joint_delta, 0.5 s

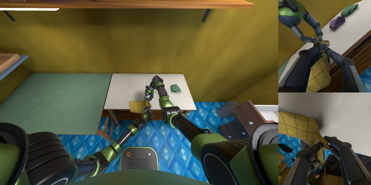R joints -6 34 52 40 -104 80, 603 -99 87, -14 -1 -99, 38 -92 -5, 0, tips 0 -7 146, 12 5 148, -12 4 147. L joints -41 -7 85 19 -25 39, 511 -94 79, 95 -26 -19, -32 -68 -66, 0, tips 0 9 146, 12 -2 147, -12 -4 148. Torso joints 691. Base. Head 0 54. Camera 107 0 907, 58 0 -81, 0 -100 0

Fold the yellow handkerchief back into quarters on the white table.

R472533459517562669500t500513494i500489495m500492497 L571460532892506237500t500488494i500511495m500511495 B500500500
